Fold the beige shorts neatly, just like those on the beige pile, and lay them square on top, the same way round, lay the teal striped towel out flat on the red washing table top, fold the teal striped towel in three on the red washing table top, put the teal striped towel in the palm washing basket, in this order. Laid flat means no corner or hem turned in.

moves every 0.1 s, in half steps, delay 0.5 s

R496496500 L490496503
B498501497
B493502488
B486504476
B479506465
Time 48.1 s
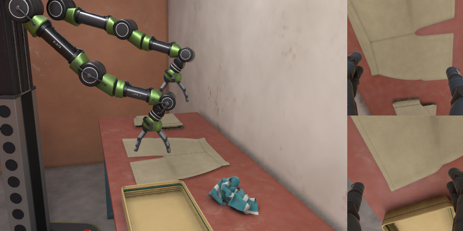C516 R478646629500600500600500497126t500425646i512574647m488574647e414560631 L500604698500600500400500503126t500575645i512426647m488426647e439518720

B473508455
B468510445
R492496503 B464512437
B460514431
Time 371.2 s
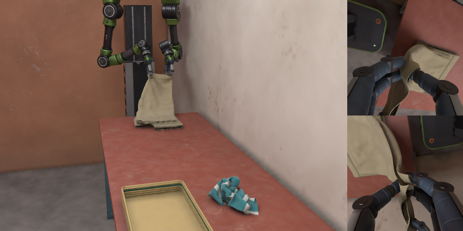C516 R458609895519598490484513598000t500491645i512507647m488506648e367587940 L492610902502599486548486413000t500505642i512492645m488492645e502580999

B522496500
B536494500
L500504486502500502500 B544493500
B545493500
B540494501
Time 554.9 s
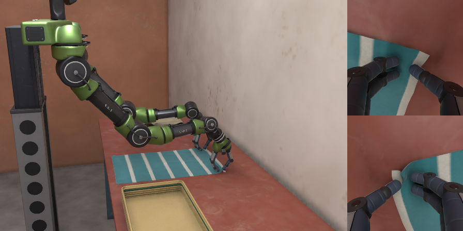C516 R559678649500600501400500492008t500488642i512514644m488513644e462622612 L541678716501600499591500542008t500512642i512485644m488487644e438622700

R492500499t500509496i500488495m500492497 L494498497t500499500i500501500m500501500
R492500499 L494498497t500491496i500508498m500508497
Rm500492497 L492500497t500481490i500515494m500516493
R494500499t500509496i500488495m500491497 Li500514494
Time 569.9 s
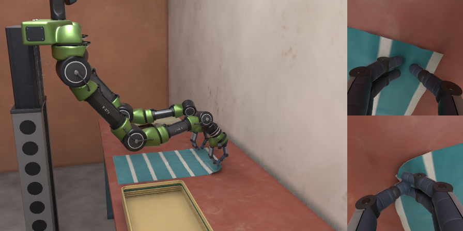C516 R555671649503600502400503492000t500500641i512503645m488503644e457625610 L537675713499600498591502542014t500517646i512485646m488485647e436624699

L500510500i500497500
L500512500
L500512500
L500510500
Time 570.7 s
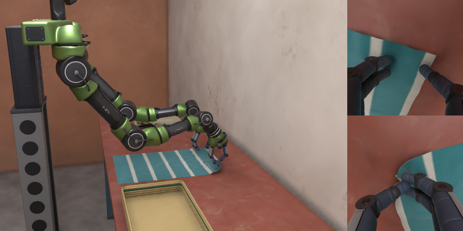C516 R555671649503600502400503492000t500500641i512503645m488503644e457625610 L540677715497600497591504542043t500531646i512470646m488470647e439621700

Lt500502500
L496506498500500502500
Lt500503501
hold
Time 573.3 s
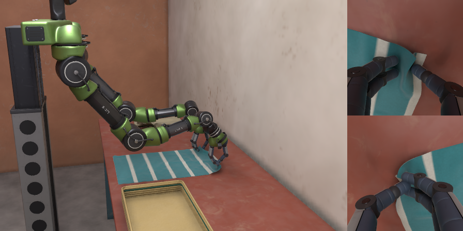C516 R555671649503600502400503492000t500500641i512503645m488503644e457625610 L537678714495600496591506542018t500518644i512482646m488484646e438622700

Lt500503502i500499501m500499501
Lt500504502i500498501
Lt500504502i500498501m500498501
Lt500505502i500498501
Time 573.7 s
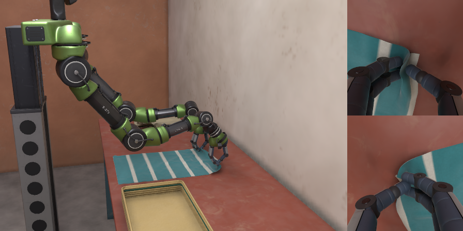C516 R555671649503600502400503492000t500500641i512503645m488503644e457625610 L537678713494600495591508542000t500507641i512491644m488493644e438622700

Li500498501m500498501
Lt500505502i500498501m500498501
hold
Lt500504502
hold
Lt500504502i500499501
L496502498m500499501
L494500499498500502500t500503502i500500501m500498501
Lt500501501i500501500m500501500
L492502497t500496499i500505498m500505498
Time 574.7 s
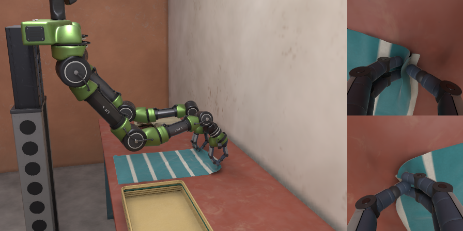C516 R555671649503600502400503492000t500500641i512503645m488503644e457625610 L537678713494600495591507542006t500511644i512487646m488489646e438622700

Lt500501501i500501500m500499500
Lt500502501m500499500
Lt500499500i500503500m500502500
Lt500492497i500508497m500508497
Lt500488494i500511495m500512495
Lt500486492i500512494m500513494
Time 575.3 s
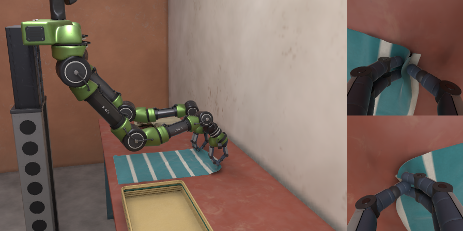C516 R555671649503600502400503492000t500500641i512503645m488503644e457625610 L537678713493600495591508542003t500510644i512489646m488491646e438622700

Lt500484492i500514494m500514494
Lt500485492
Lt500485492i500513494
hold
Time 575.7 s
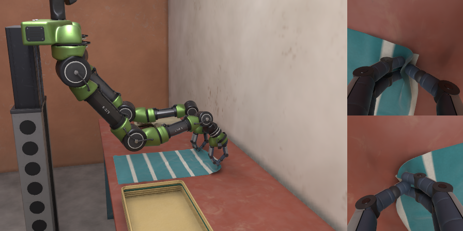C516 R555671649503600502400503492000t500500641i512503645m488503644e457625610 L536678713493600495591509542000t500507643i512492645m488493645e438622700

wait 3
L498494500502500498500
L496488498502500496500
L494480499503500494500
L492476499503500494500
L492476499503500494500
L492476499503500494500
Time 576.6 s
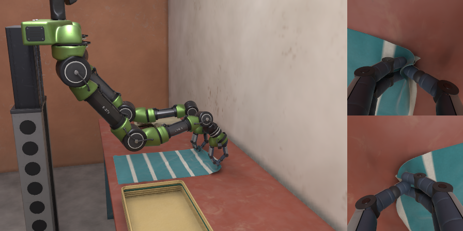C516 R555671649503600502400503492000t500500641i512503645m488503644e457625610 L536678713493600495591508542000t500506642i512494645m488495645e437622700

L494478497503500494500
L494482497
L496488498502500496500
hold
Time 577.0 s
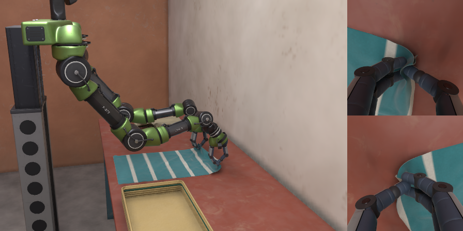C516 R555671649503600502400503492000t500500641i512503645m488503644e457625610 L535675713497600497591504542000t500506642i512494645m488495645e435625699

hold
hold
hold
hold
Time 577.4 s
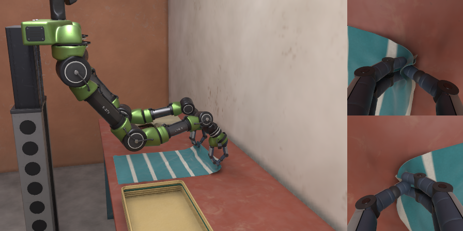C516 R555671649503600502400503492000t500500641i512503645m488503644e457625610 L535672713500600498591501542000t500506642i512494645m488495645e433626699

R496490498500500502500 L494490499
R494482497 L490482499502500496500
R487474495 L488474497503500494500
R481470494500500496500 L483472496503500492500
R477464495499500492500 L479468494503500492500
R473462493501500490500 L475466493505500491500
R467460492501500490500 L469464491505500491500
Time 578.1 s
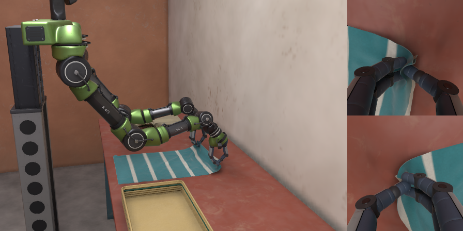C516 R555671649503600502400503492000t500500641i512503645m488503644e457625610 L534671713501600498591500542000t500506642i512494645m488495645e432627698

R461460490501502490500 L465464492505500491500
R454460487501502490500 L459466491503500492500
R450460486501500490500 L454466489503500492500
R444464484501500492500 L450468488503500492500
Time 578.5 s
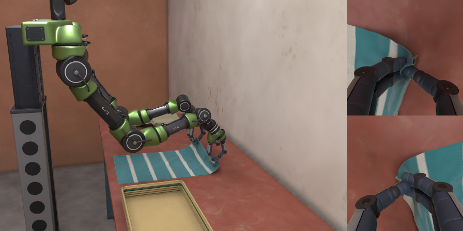C516 R553666648505600502400505492000t500500641i512503645m488503644e455627609 L532666712505600500591495542000t500506642i512494645m488495645e428629698

R438468483499500492500 L444472486503500494500
R433476481499500494500 L440478485503500494500
R430480482500500496500 L436482485
R425488480 L432488484
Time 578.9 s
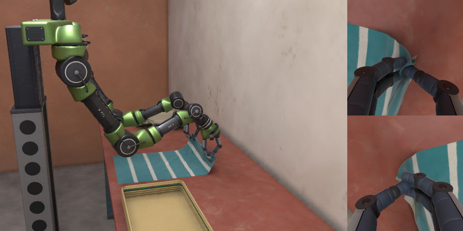C516 R545658646512599503401513493000t500500641i512503645m488503644e446633606 L525659711512599503590488542000t500506642i512494645m488495645e420634696

R423494480 L432496484
R423504480500500502500 L432504484
R425510480500500504500 L434510483498500504500
R427518480499500506500 L436516483499500506500
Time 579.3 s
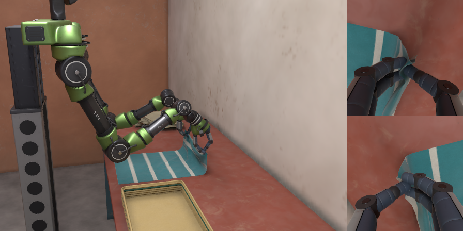C516 R534652643517598503402518492000t500500641i512503645m488503644e436637603 L516655708517598505589483541000t500506642i512494645m488495645e410638695

R431522482499500508500 L438520483497500508500
R436530483499500510500 L442526484497500508500
R440534485499500510500 L448530486495500509500
R446538486499500510500 L452534487495500511500
